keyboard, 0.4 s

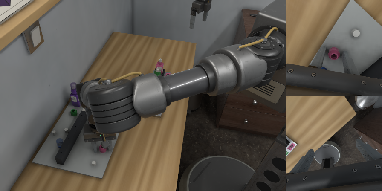R 308 611 1231, 0 100 0, 68 0 73, 110. L -133 793 555, 0 100 0, -99 0 -14, 43. Base. Camera 815, 2 68 73, 100 -3 0

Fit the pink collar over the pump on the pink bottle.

L> r1 x27
